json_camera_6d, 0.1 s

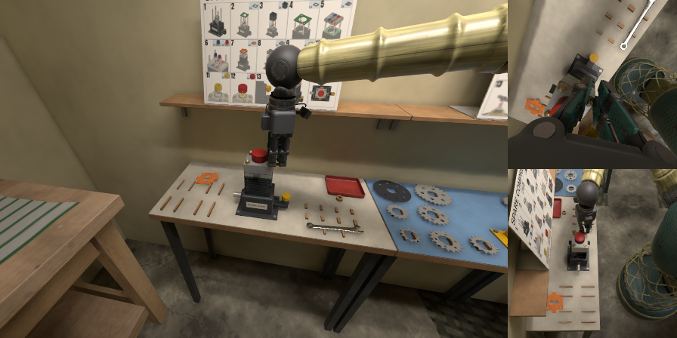R 65 -30 549, -2 82 57, 8 57 -82, 14. Camera 509, 0 -82 -57
{"arm": {"position": [0.065, -0.030, 0.549], "rotation": [0.996, -0.035, 0.077, 0.083, 0.573, -0.815], "gripper": 0.014}}

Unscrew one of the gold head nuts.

{"arm": {"position": [0.066, -0.026, 0.544], "rotation": [0.965, 0.156, -0.212, -0.263, 0.555, -0.789], "gripper": 0.027}}
